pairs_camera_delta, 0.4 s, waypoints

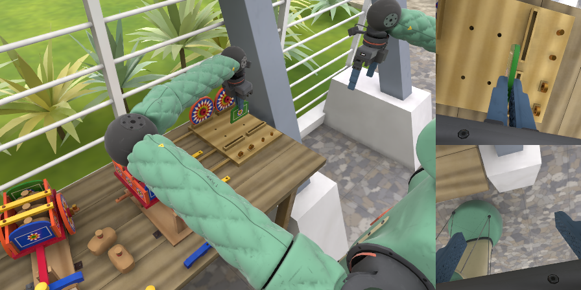R 473 -217 1030, 0 74 67, 73 -46 50, 110. L 82 -151 1190, 15 63 76, 69 49 -54, 4. Base. Camera 833, 0 -74 -67

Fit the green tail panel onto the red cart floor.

R: position x=+0 y=+0 z=+0 | L: position x=-112 y=+21 z=-86 rotation rx=-0.3 ry=+0.0 rz=+0.0 grip=-4 | base forward=+0 left=+0 turn_left=+0.0
